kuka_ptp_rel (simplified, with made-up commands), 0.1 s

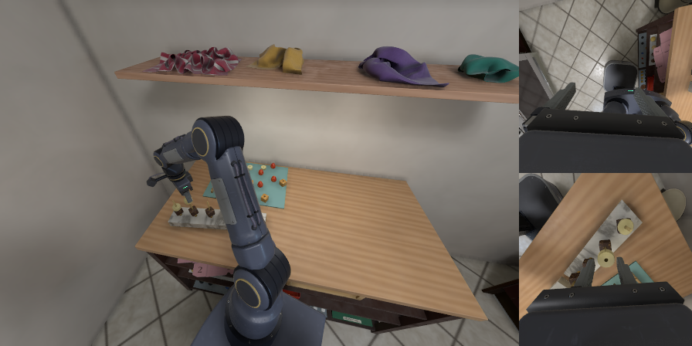R joints 11 31 -6 85 -19 59 -75, 500 -366 985, 0 0 -100, 93 -38 0, 41. L joints -12 3 6 78 -20 105 13, 370 246 1285, 0 0 -100, 0 -100 0, 110. Torso joints 558. Base. Head -64 43. Camera 9 -75 1576, 32 -65 -69, -90 -44 0

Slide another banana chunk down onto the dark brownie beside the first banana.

R: GRIP(12.9)
